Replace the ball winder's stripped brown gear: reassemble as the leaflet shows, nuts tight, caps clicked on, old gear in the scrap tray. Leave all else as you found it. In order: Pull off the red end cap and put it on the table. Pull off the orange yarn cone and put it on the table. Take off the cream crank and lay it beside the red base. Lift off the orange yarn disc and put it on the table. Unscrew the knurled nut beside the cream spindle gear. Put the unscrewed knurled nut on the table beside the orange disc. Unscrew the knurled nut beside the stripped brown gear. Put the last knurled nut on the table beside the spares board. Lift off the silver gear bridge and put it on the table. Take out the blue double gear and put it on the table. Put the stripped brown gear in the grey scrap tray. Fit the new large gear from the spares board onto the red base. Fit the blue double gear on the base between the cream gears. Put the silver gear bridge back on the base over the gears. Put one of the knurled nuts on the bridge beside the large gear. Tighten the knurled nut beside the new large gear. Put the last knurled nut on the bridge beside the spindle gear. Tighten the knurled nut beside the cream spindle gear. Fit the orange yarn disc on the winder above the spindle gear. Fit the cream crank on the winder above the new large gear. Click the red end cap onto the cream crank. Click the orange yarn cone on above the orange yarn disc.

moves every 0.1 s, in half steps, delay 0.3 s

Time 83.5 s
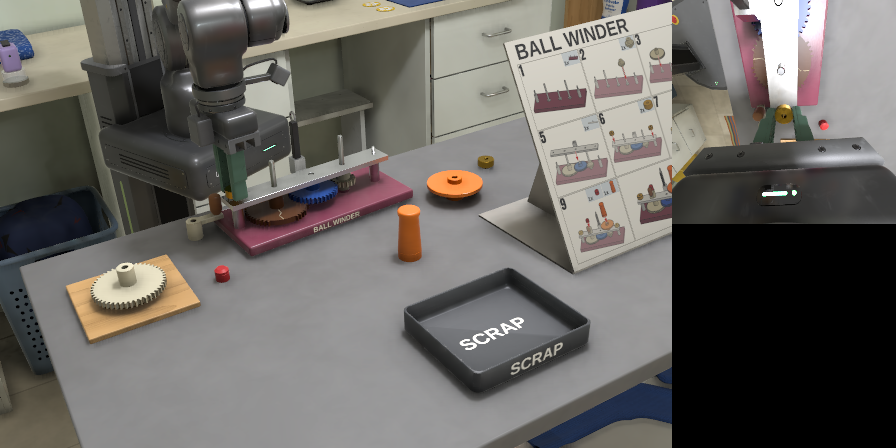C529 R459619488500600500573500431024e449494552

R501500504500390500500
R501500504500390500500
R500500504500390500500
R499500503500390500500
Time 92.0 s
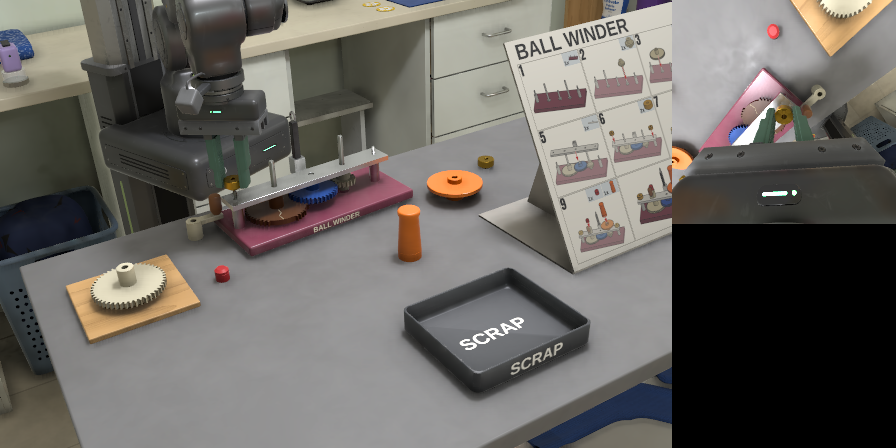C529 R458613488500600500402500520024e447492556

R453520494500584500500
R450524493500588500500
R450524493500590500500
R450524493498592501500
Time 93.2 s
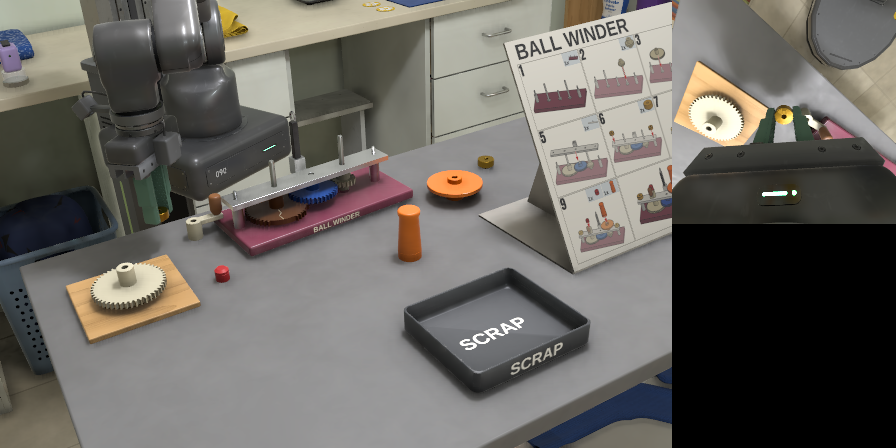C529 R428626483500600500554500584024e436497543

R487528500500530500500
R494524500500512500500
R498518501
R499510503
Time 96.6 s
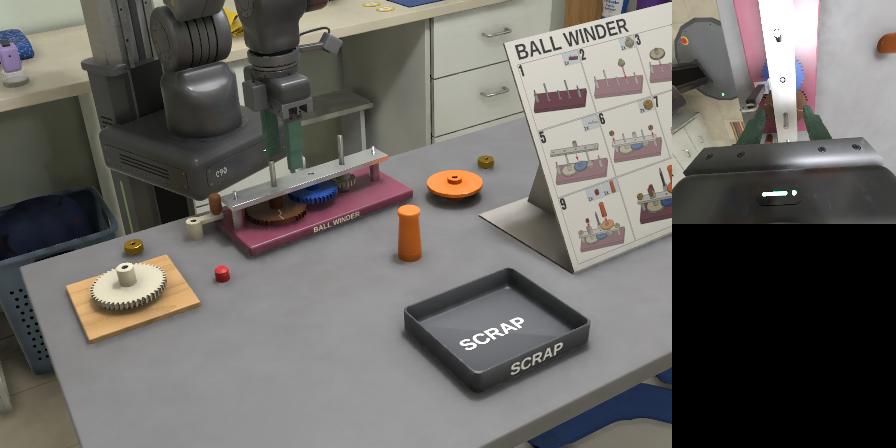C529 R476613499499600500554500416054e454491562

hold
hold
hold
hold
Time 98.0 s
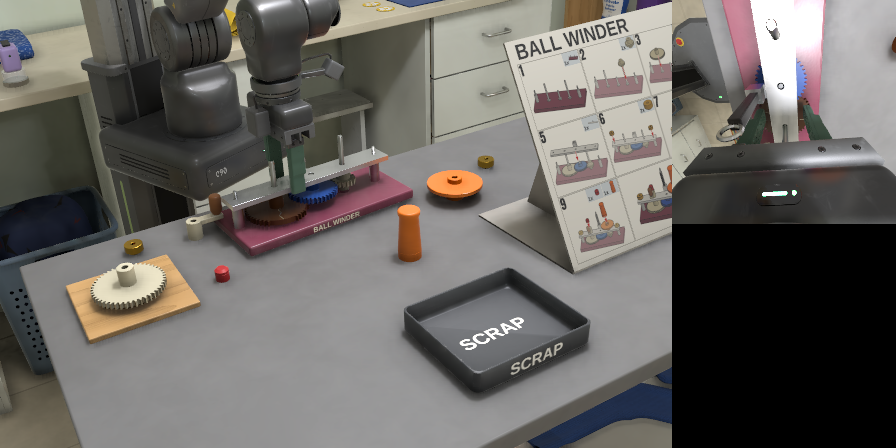C529 R477622499500600500553500415054e457494557

hold
R501498502500500500460
R501498502500500500460
R498498501500500500460
R498498501500500500460
R499498503500500500490
R499498503500500500490
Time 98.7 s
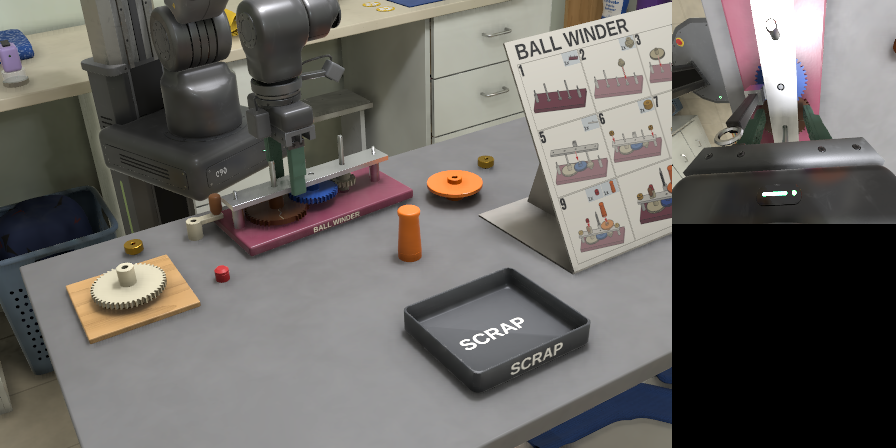C529 R477622499500600500553500415040e457494557

R499488503500500500490
R499468503
R499446503
R499428503
R503428497
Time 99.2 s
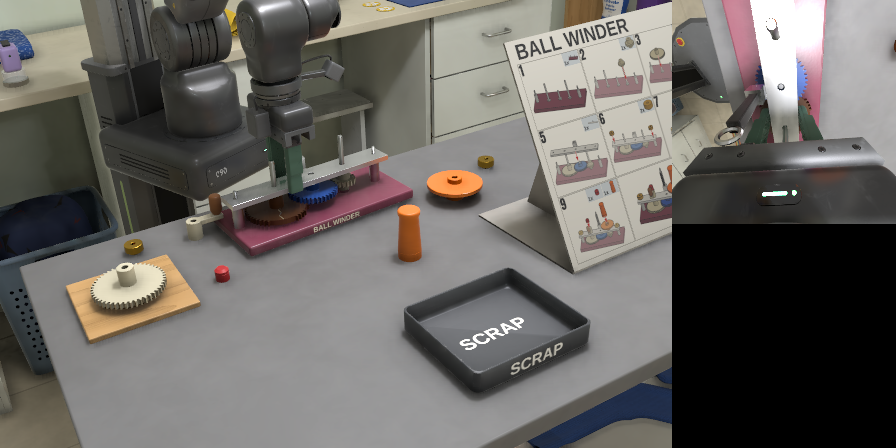C529 R476621499500600500553500415040e456493559

R508442488
R519470471
R531500452
R540532440
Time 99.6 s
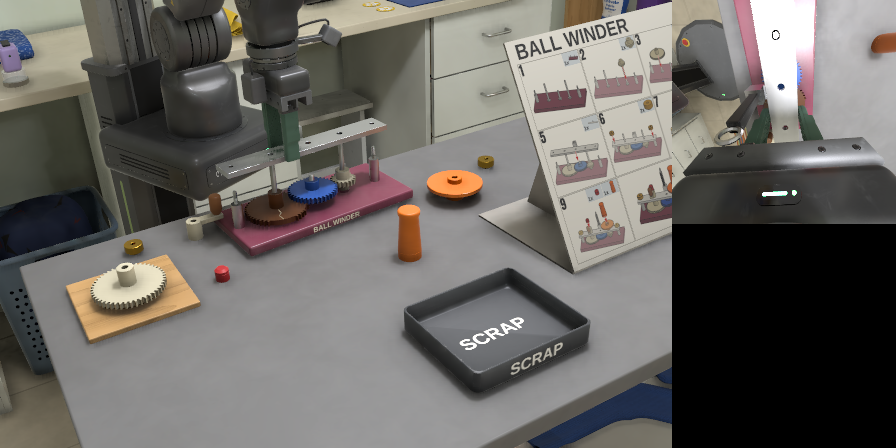C529 R477607498500600500553500415040e451489566

R543558437
R541574440
R540578442
R534576449
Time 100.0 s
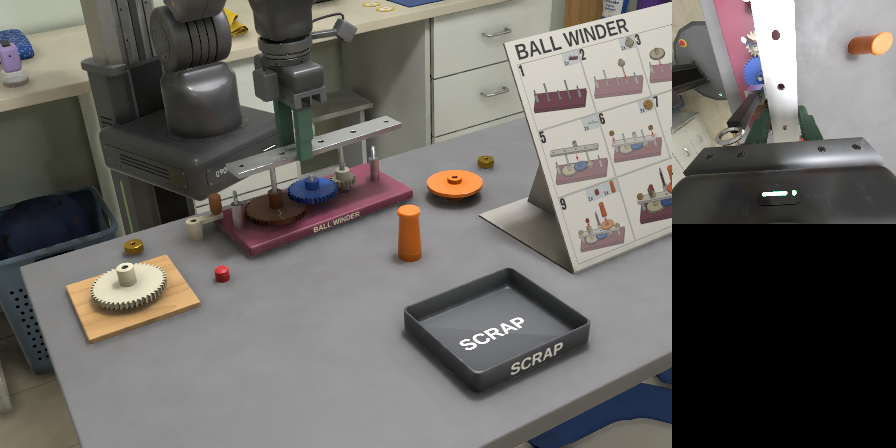C529 R484609487499600500553501415040e459496554

R529570457
R521558471
R510542486
R503526497
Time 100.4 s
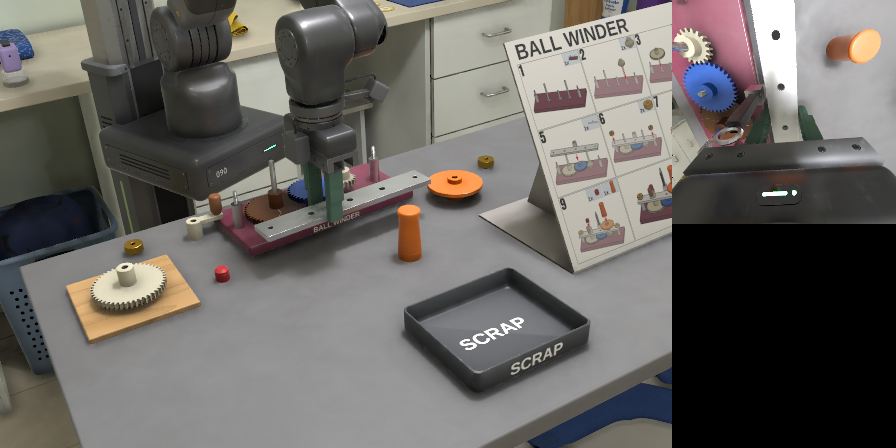C529 R493629473499600500553501415040e469509539

R501512502
R499506503
hold
hold
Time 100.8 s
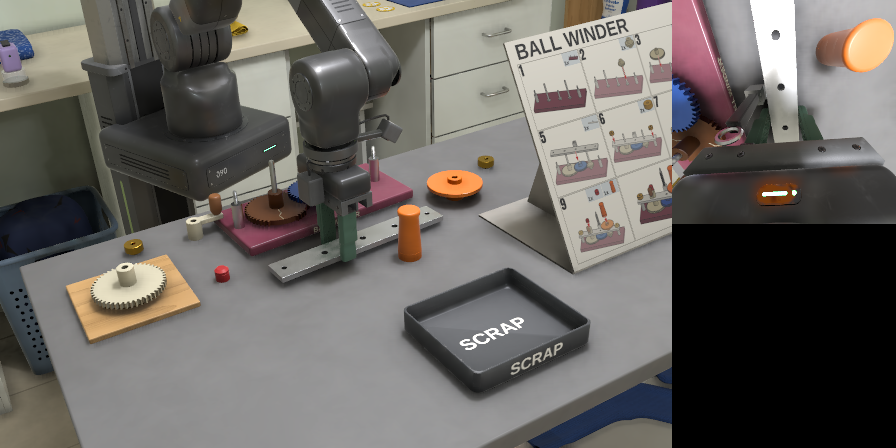C529 R494636471500600500553500415040e472513535

hold
R501498502500500500515
hold
hold
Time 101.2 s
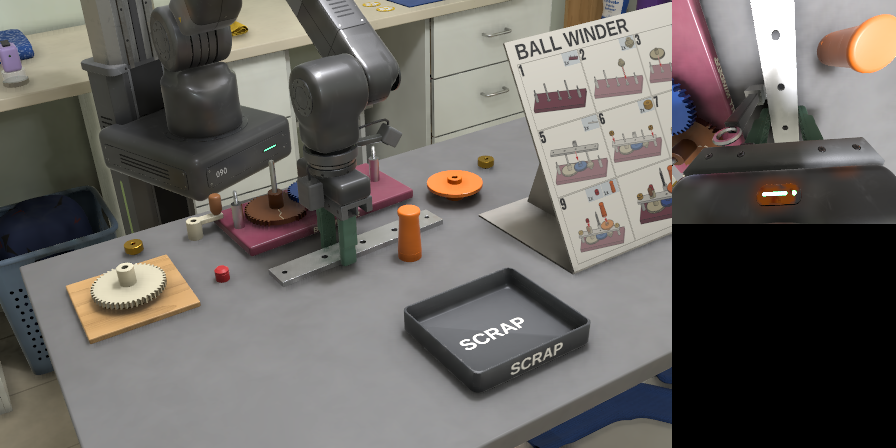C529 R494636471500600500553500415040e472513535

hold
hold
hold
R499496503
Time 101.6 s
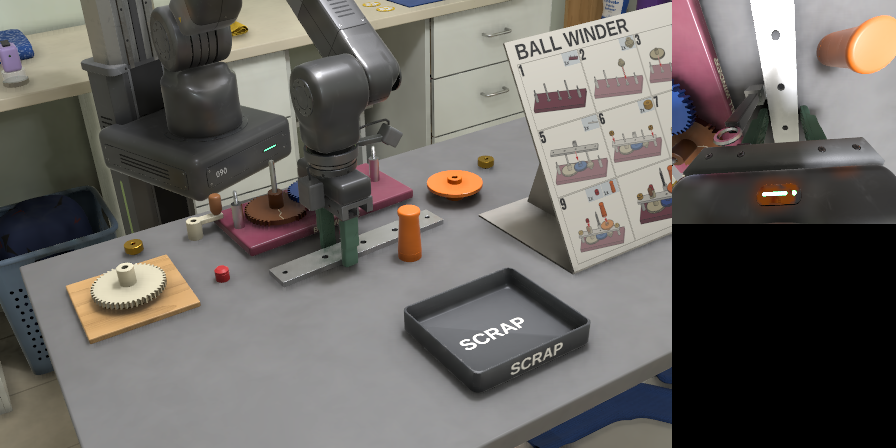C529 R494636471500600500553500416055e472513534

R499482503
R498462505500496500500
R496438512500488500500
R494420519500478500500
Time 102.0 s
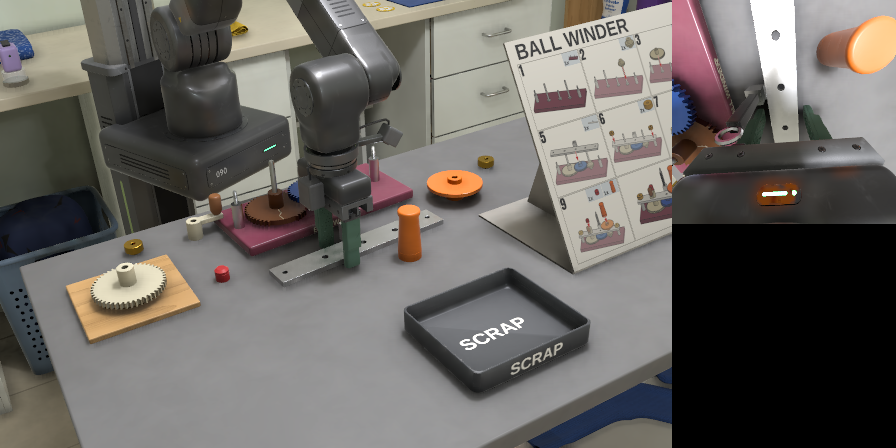C529 R494635471500600500553500415055e471513535

R493410526500468500500
R492412529500462500500
R491428533500458500500
R491446538500452500500
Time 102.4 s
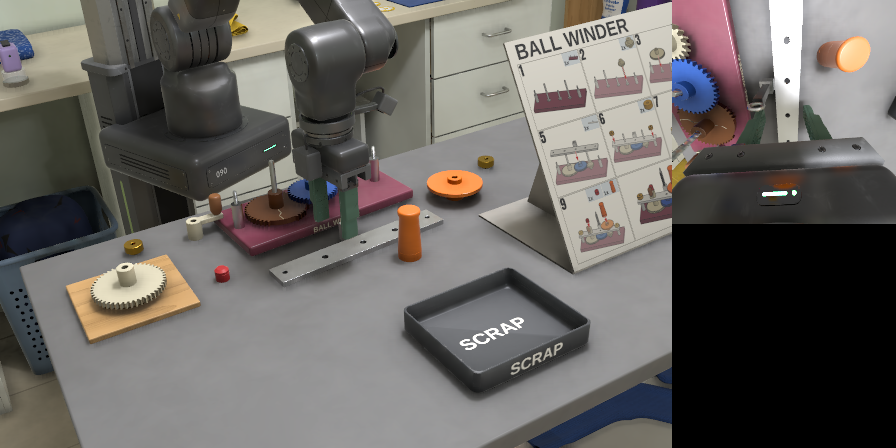C529 R493619474500600500566500425055e466504544

R487468550500436500500
R482482560500420500500
R478490566500412500500
R478492568501408502500
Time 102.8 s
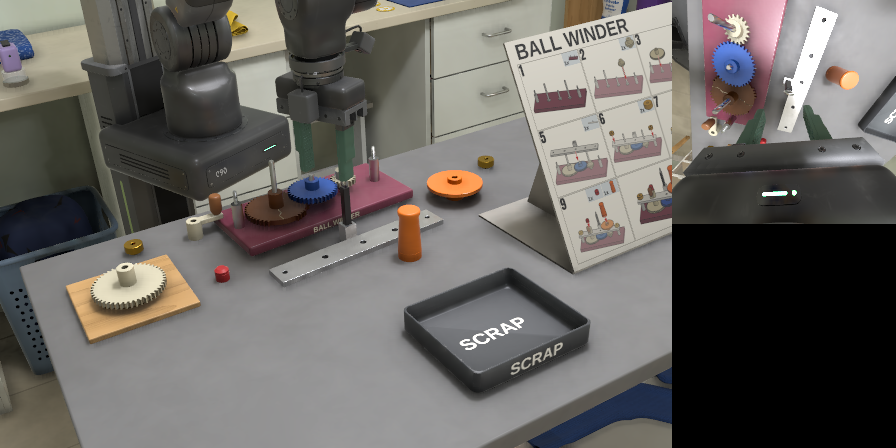C529 R491607483500600500590500457055e461496554

R482492566501412502500
R482496560500420500500
R485508546500440500500
R490520529502462499500
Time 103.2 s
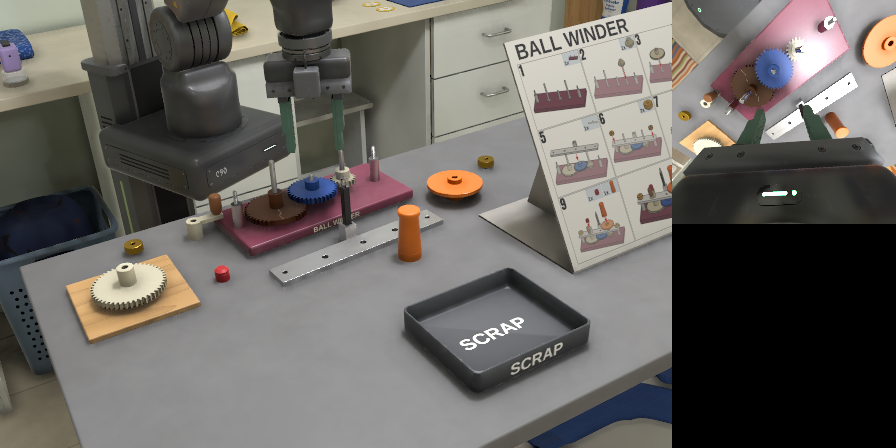C529 R487605497500600500597500523055e455490565

R497526514502480499500
R498524505
R499516503
R499510503
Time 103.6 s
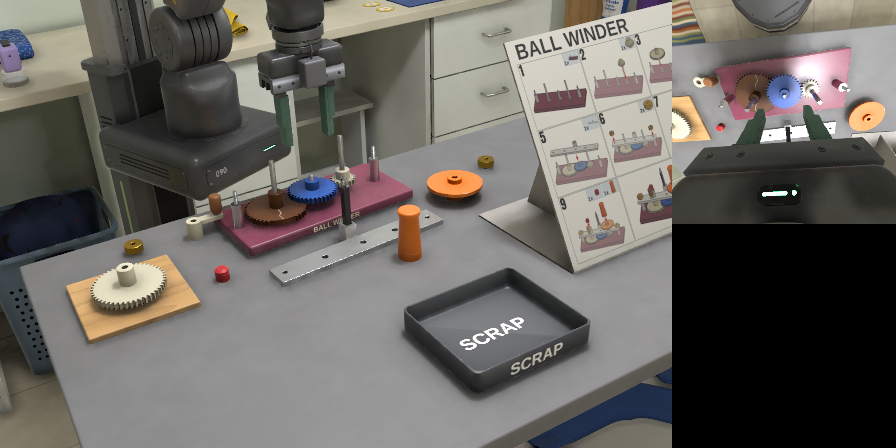C529 R485608504500600500584499554055e454489567

hold
hold
hold
hold
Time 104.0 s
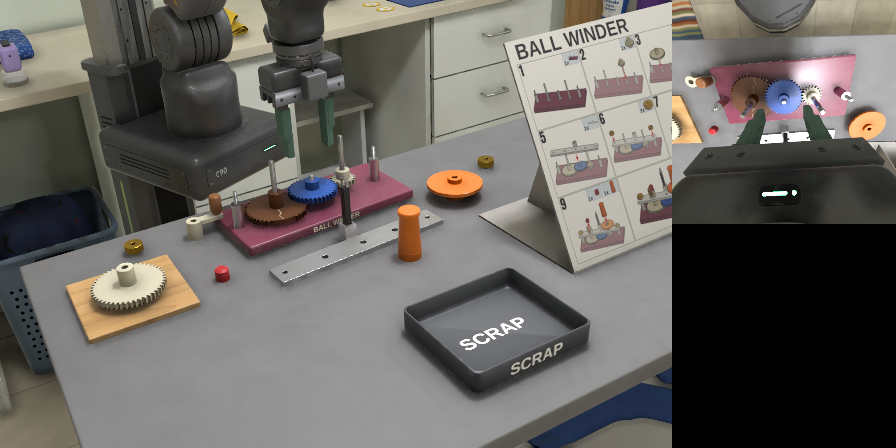C529 R485611504500600500584499554055e455490566

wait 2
R500516500498500501488
R500534500
R499548503
R499550503500500500500
R499542503
R500526500
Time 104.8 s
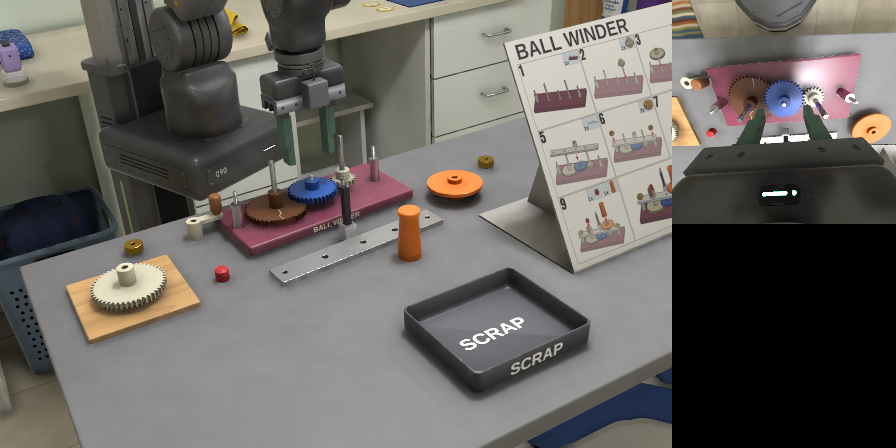C529 R485616504500600500584500554055e458492562

R500514500
R499508503
R499504503
hold
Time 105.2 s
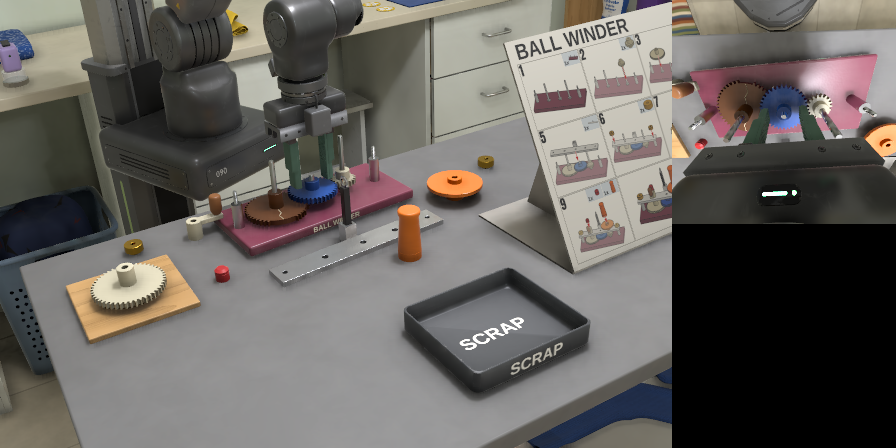C529 R485625504500600500584500554043e462495558

hold
hold
R499498503500500500460
R499498503500500500460
R498498501500500500460
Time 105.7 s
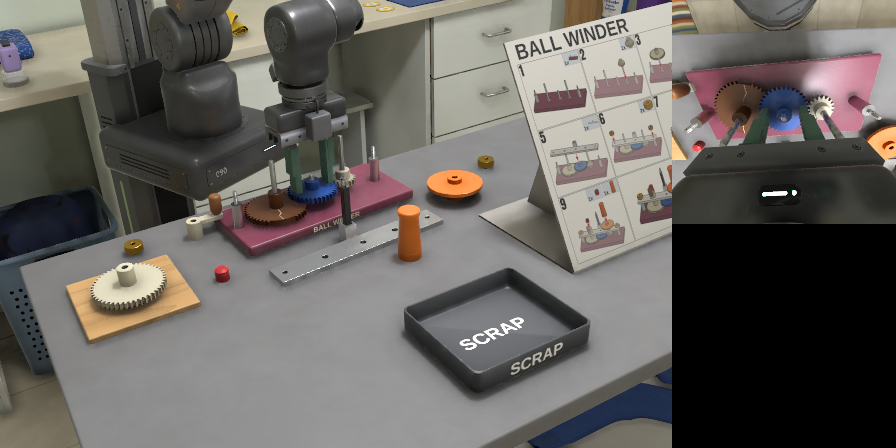C529 R485625504500600500584500554043e462495558

R498500501500500500466
hold
hold
R499490503
R499472503
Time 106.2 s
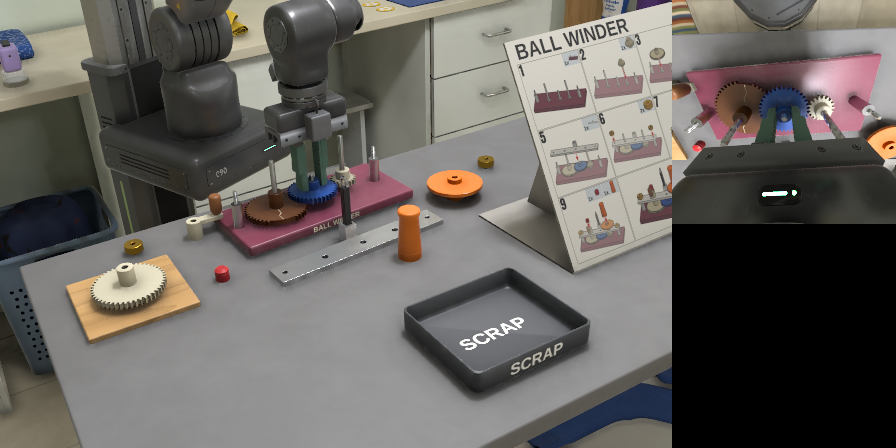C529 R485625504500600500584500554021e462495558

R501452502
R501432502
R504422505
R511420511
R527434520
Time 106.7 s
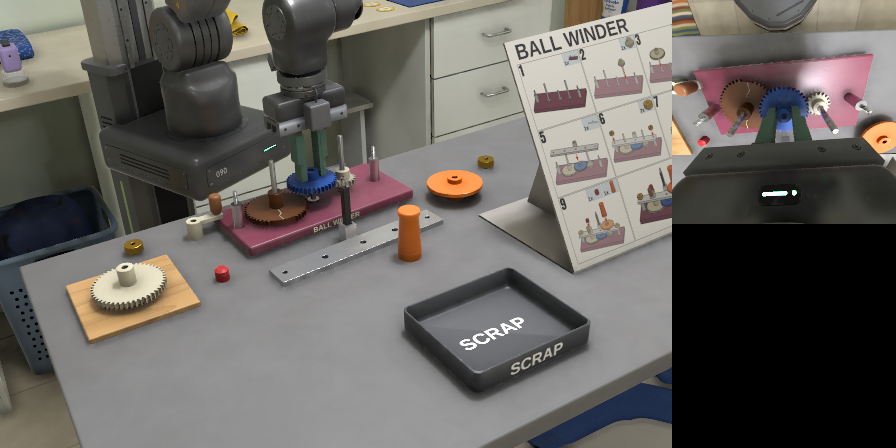C529 R485618504500600500585500553021e458491564

R545456530
R563478543
R577494550
R580508555
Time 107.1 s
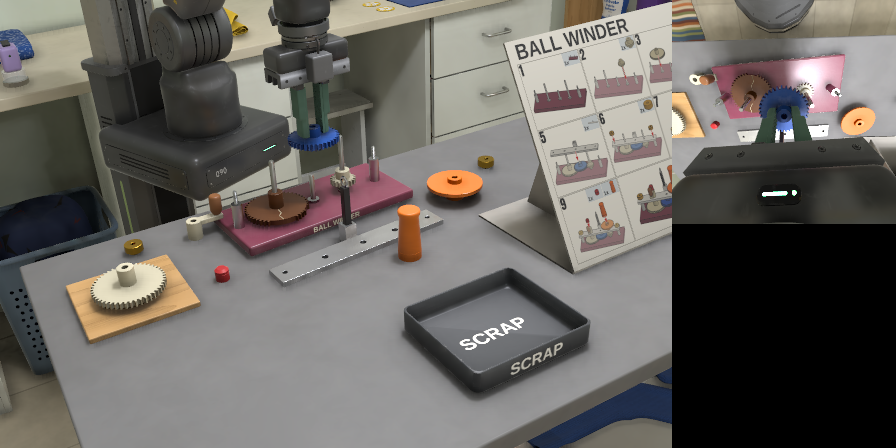C529 R491602508500600500584500553021e454488572

R580526553
R577540550
R574548549
R566558544
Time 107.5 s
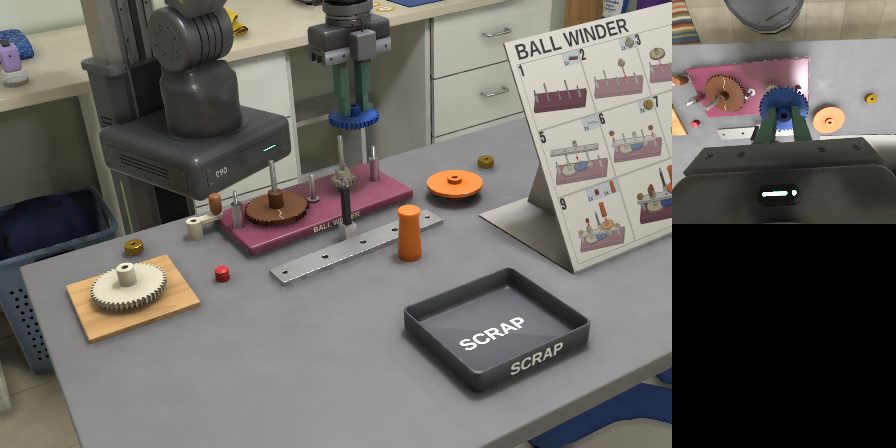C529 R509604519499600500584501554021e461489575

R555572537
R540576528
R529568519
R516554513
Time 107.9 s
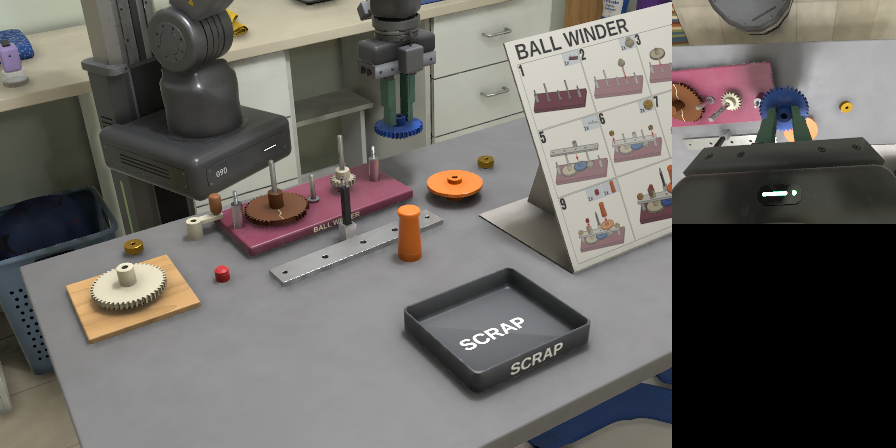C529 R524617528499600500585501553021e474494574

R505538509
R501522502
R498512501
R498506501
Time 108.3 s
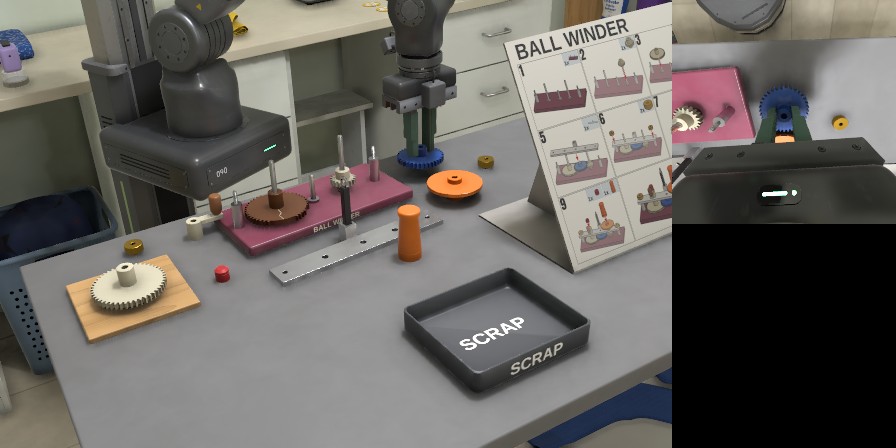C529 R528629532499600500584500554021e484500572

hold
hold
R498498501
hold
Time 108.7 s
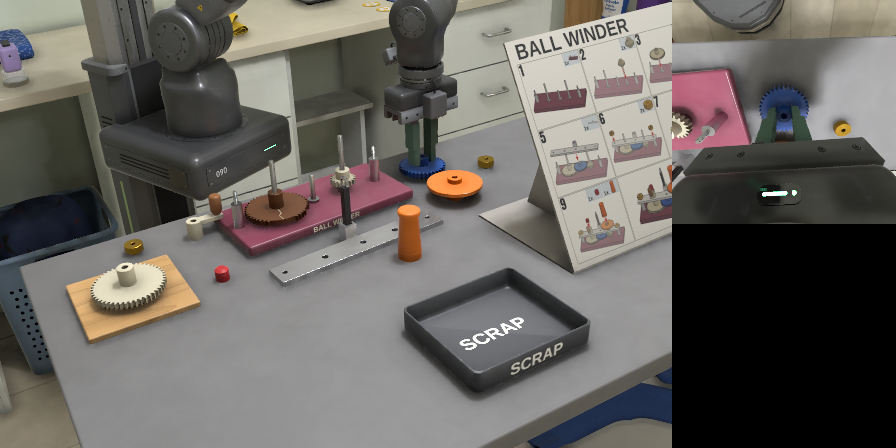C529 R529631532500600500584500554021e485501571

hold
hold
R498500501500500500521
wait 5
R496492501
R496478500
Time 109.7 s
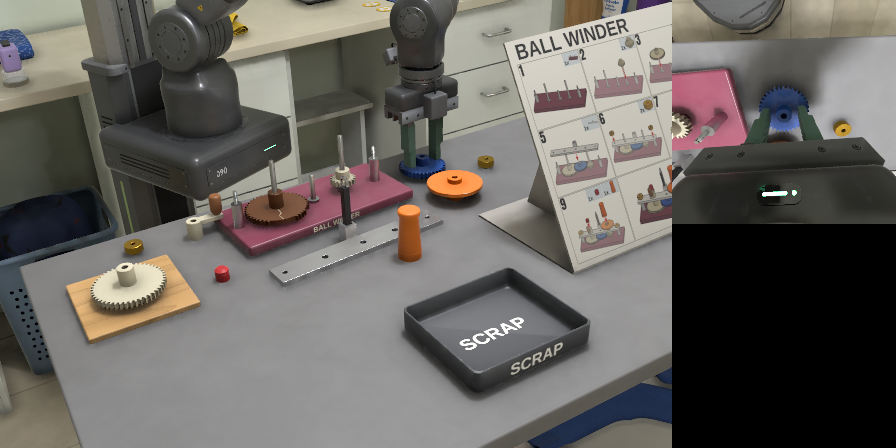C529 R529631531500600500584500554042e485501571

R487460494497500499500
R473442485495500498500
R456432474494500496500
R444432465491500493500
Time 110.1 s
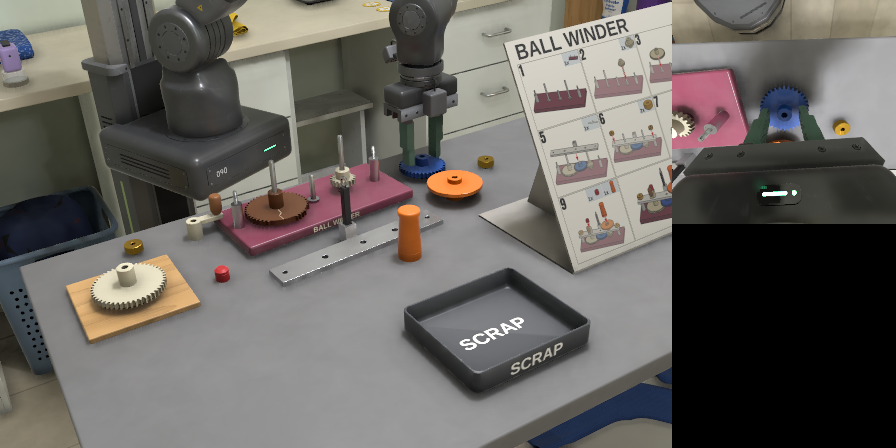C529 R528627531500600499584500554042e481499572

R436436460489500493500
R430444456489500493500
R424456452486500492500
R419472449486500492500
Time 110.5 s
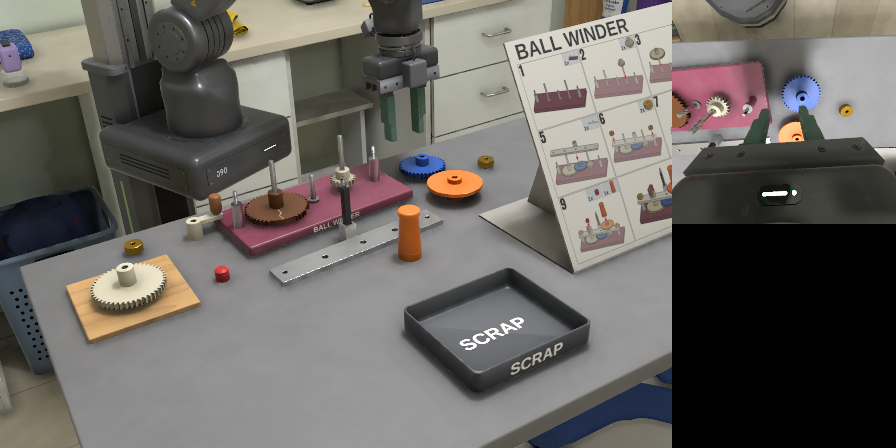C529 R516612524504600493584500553042e466490576

R418486447486500492500
R418494447486500492500
R416496448484500491500
R414496447484500491500
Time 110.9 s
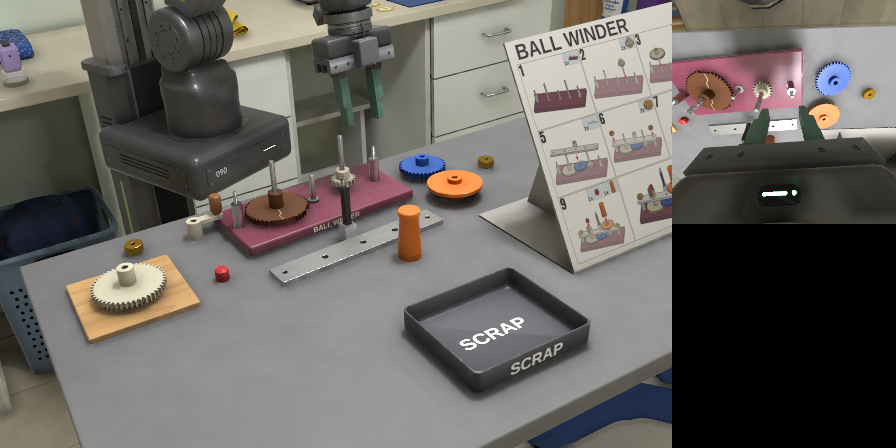C529 R499605513511598484584500554042e452486578

R419498449486500492500
R433502457489500493500
R449504468490502495500
R467510480493502498500
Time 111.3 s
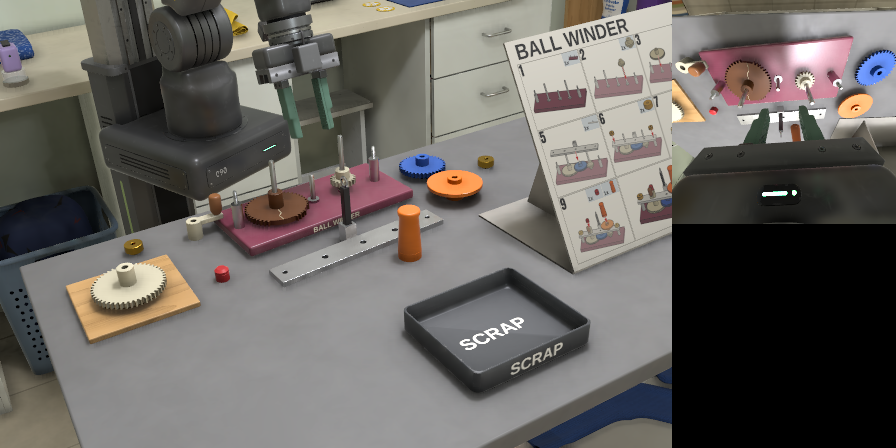C529 R482605503517595474584500554042e444484578

R484514491
R494512496
R497508499
hold
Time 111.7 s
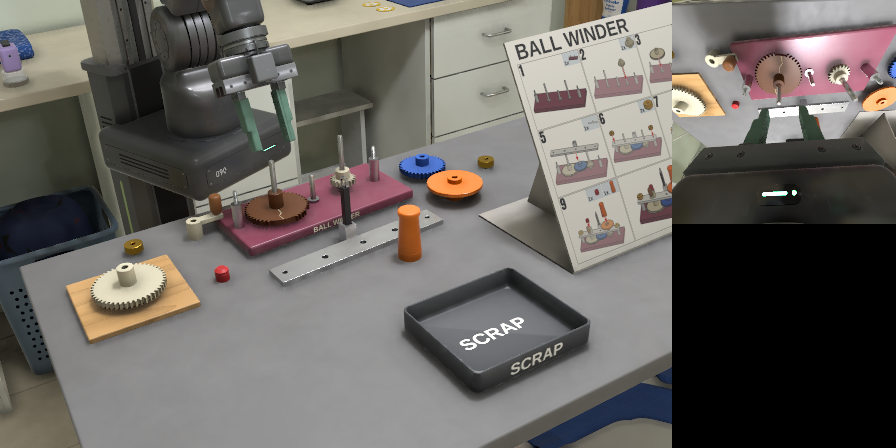C529 R472607496520593469585500553042e443485576

hold
hold
hold
hold
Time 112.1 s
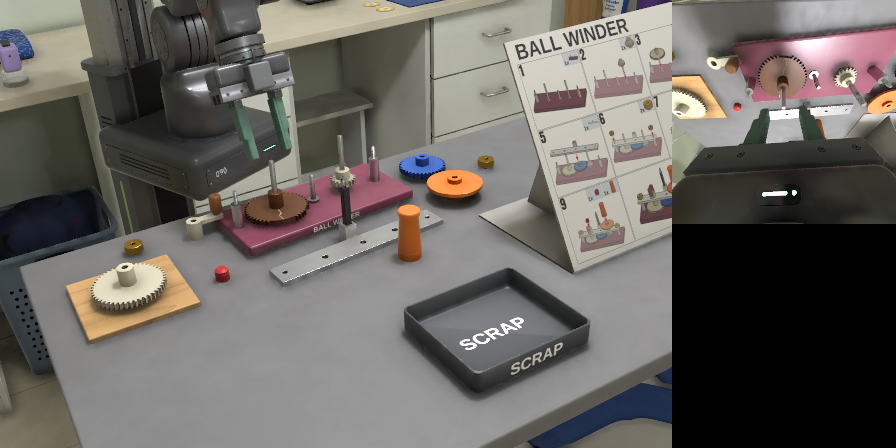C529 R472608496519593469585500553042e443485575

R498518501499500498500
R498542501
R500562500
R501568502
R501556502
R501538502
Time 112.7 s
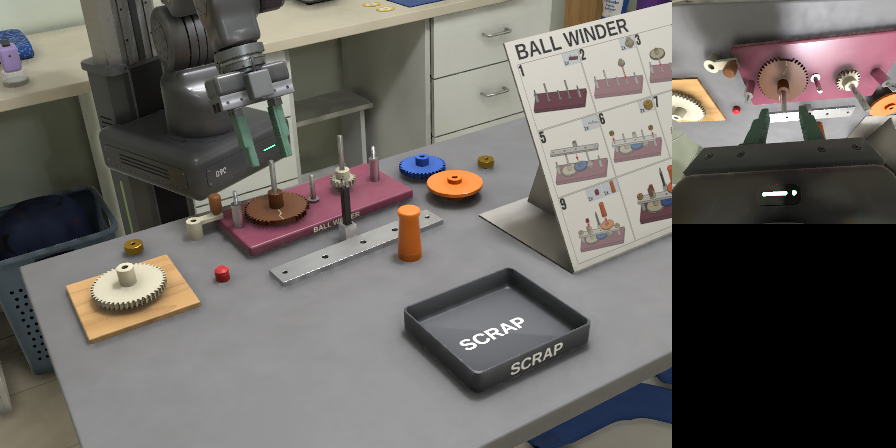C529 R472616496520593468585500553042e447487568

R499522503
R499512503
hold
hold
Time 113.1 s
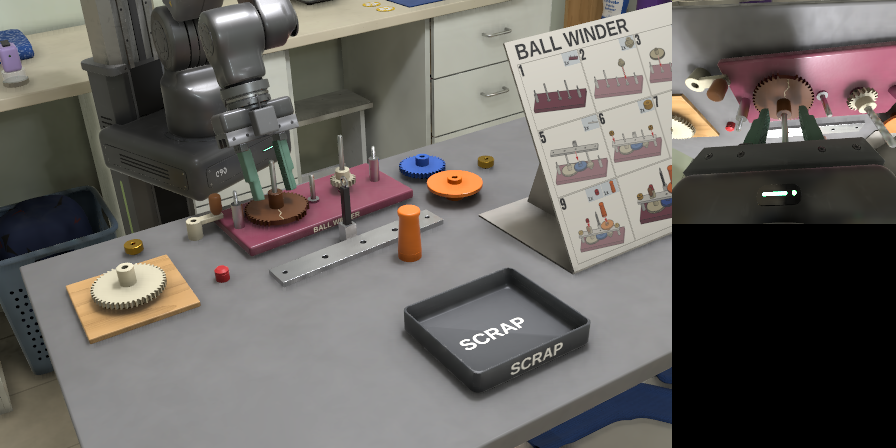C529 R472626496520593469585500553042e452491560

hold
R498500501500500500460
R498500501500500500460
R501498502498500501460
R501498502
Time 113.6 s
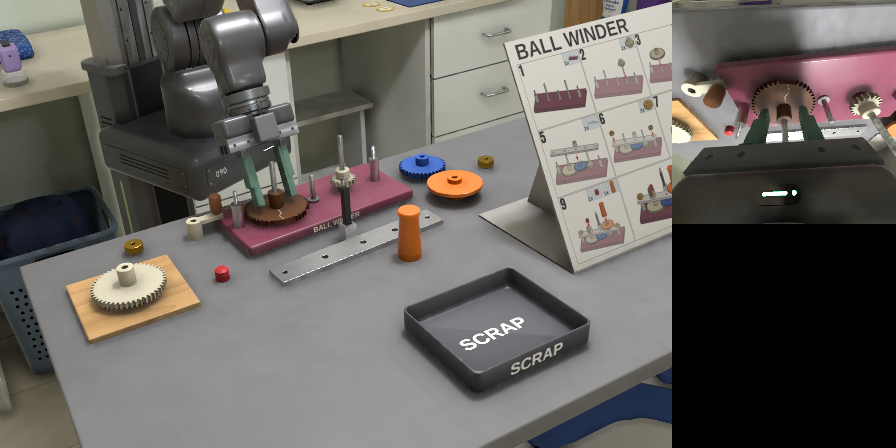C529 R472627496520593468585500553042e452491559

R501498502500500500473
hold
R498488501
R498470501
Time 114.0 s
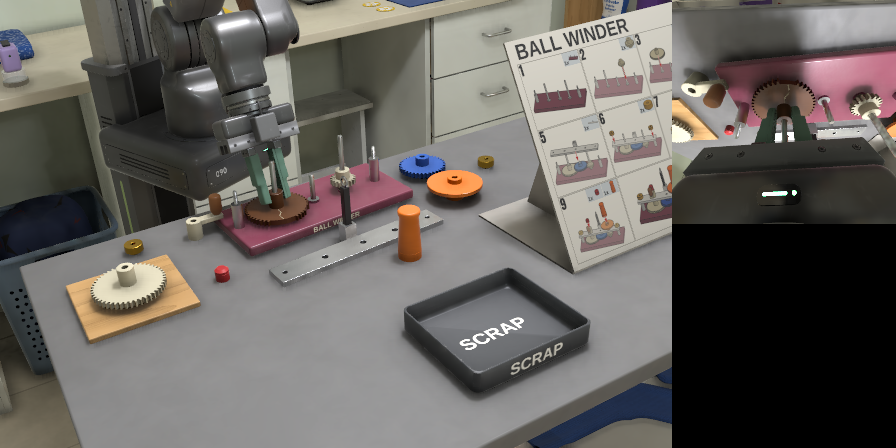C529 R472626496520593468585500553021e452491560

R499450503
R499432503
R501424502
R501422502
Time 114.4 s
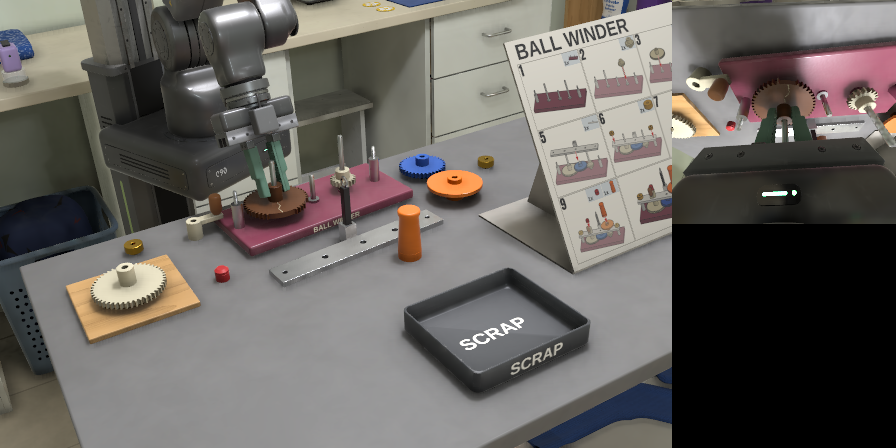C529 R472619496520593468585500553021e449489565

R507432495
R515450484
R532474467
R552494446
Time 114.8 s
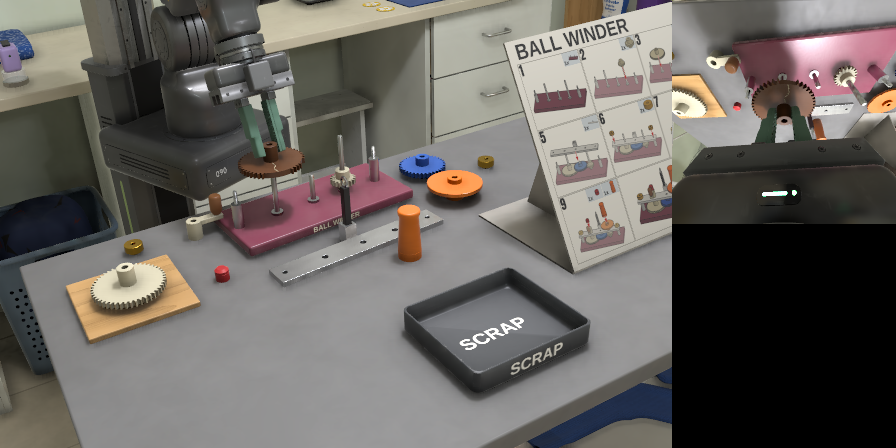C529 R472604496520593468585500553021e442484577

R564506431
R570508425
R572506424
R572506424
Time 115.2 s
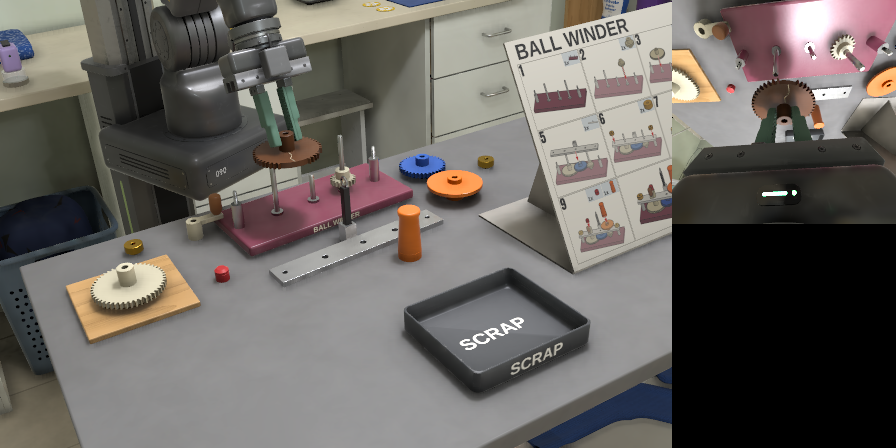C529 R483602484519593469585500553021e448487569

R572510424
R572518424
R571524427
R569528427
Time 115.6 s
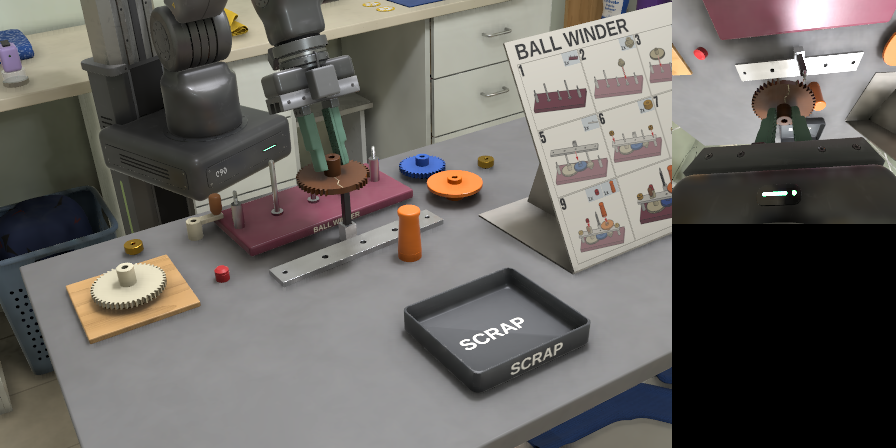C529 R498604467519593469585500553021e459495555

R567528428
R567530428
R569530427
R569532427
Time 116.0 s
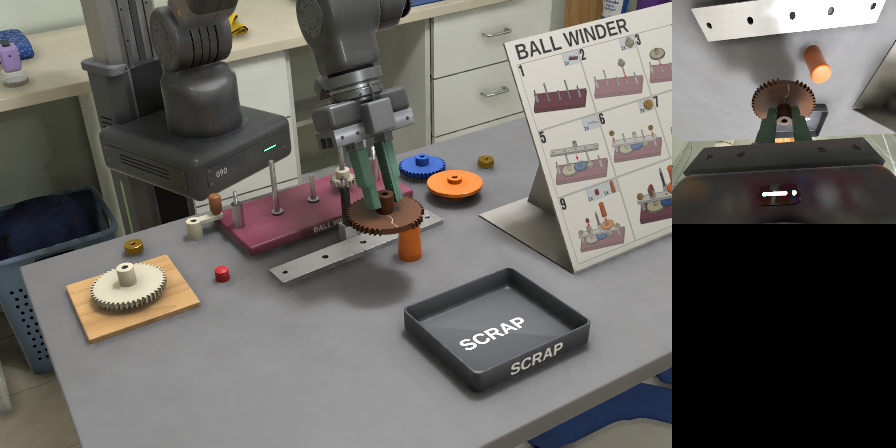C529 R514611450519593469585500553021e470508541

R565528433
R557524440
R545518453
R529512470
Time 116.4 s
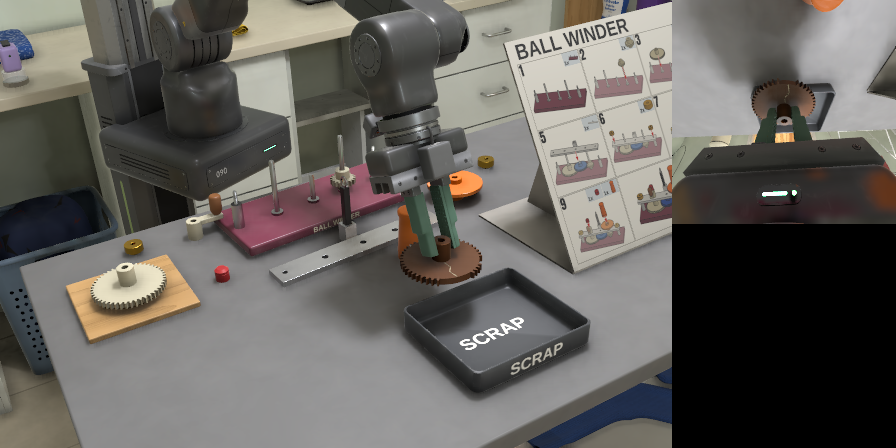C529 R529618433519593469585500553021e481525528

R517504483
R509502490
R505500496
hold
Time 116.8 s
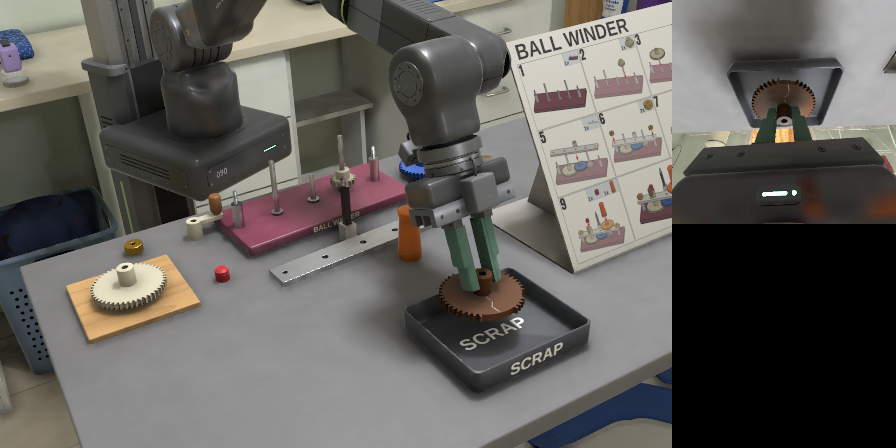C529 R536621425520593468585500553021e486537523

hold
R499498503
hold
hold
hold
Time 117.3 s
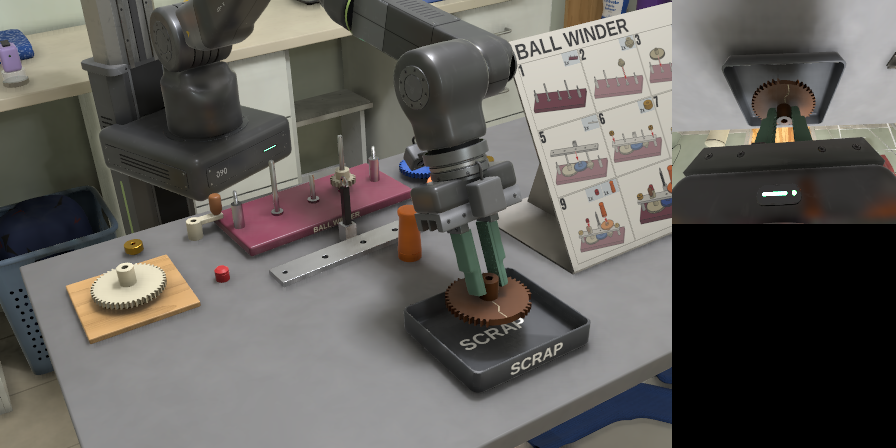C529 R537622424520593468585500553021e486538522

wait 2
R499502503500502500500
R498508501
R498520501
R498530501
R499532503
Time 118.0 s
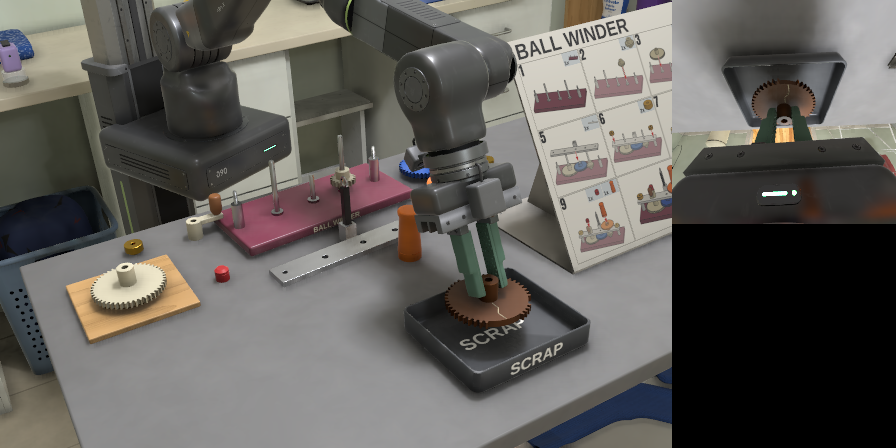C529 R537623424519593468585500553021e486539522

R499526503
R499516503
R499508503
R499502503
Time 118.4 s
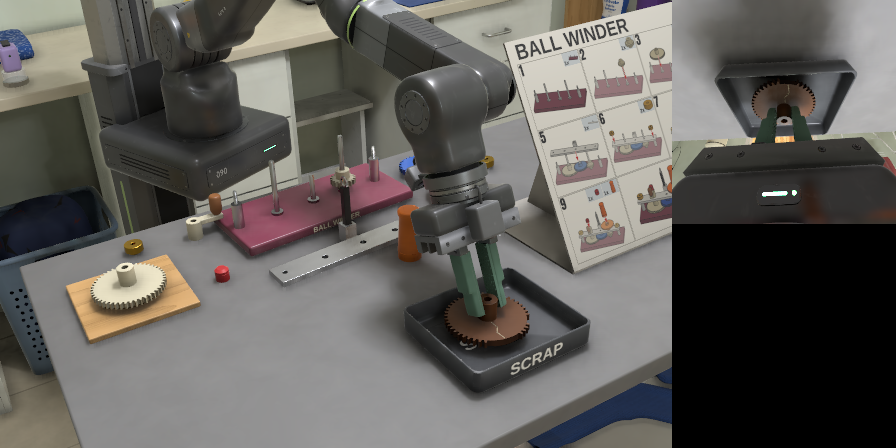C529 R537630424519593468585500553021e487542521

hold
hold
R499498503500500500521
hold
hold
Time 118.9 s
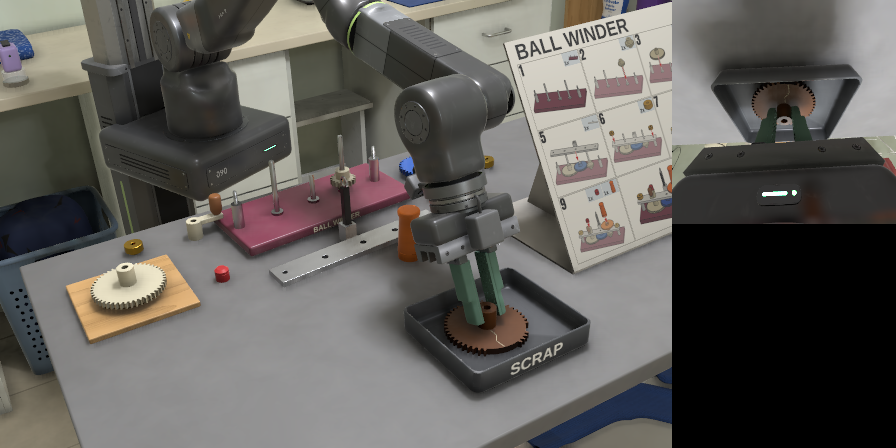C529 R536631424519593468585500553021e487542520

hold
R501494502
R501478502
R498462505
R486454507
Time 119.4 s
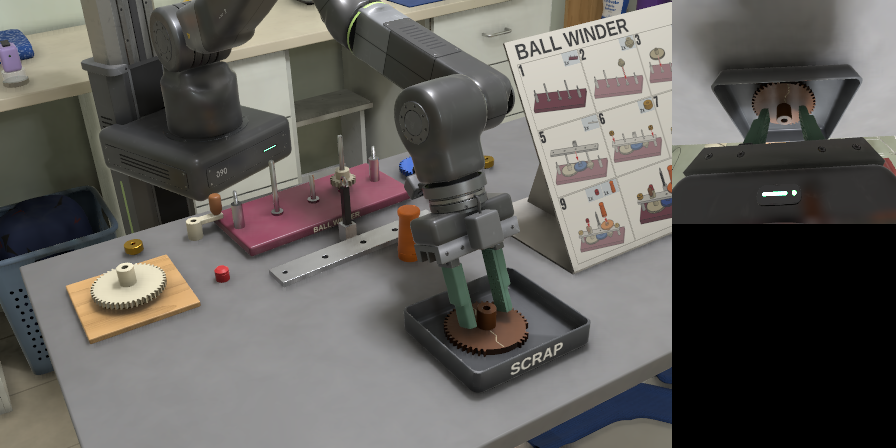C529 R536631424519593468585500553042e487542520

R469456509501500502500
R442470515505500502500
R417484523508502504500
R403490526508502505500
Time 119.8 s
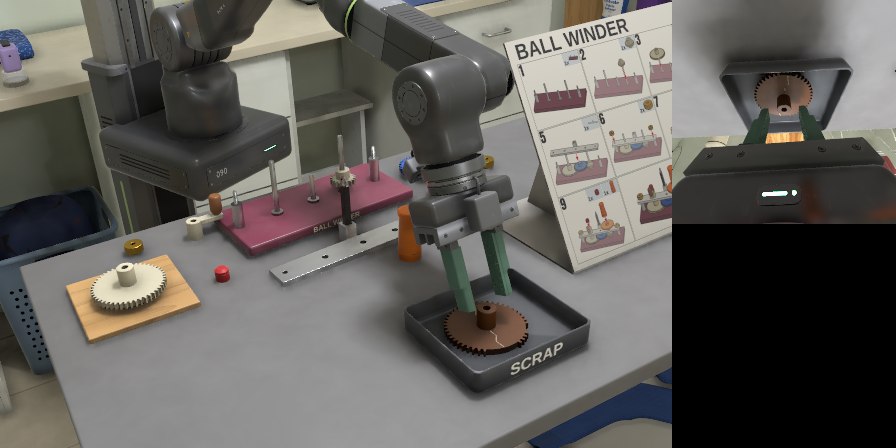C529 R533622425519593468585501552042e484536522

R397492528509502507500
R395492528509502507500
R395492528508500505500
R395492528508500505500
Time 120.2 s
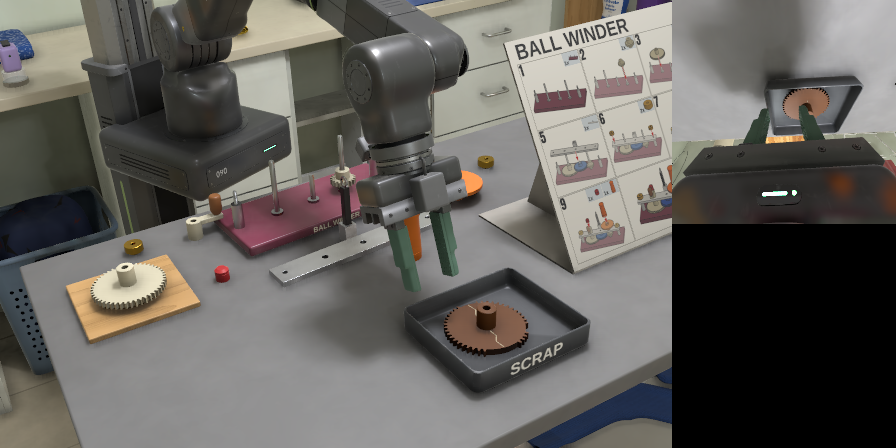C529 R516620429516595473586500552042e474525525

R395492527511502507500
R395492527511502507500
R395492528509502507500
R395492528509502507500
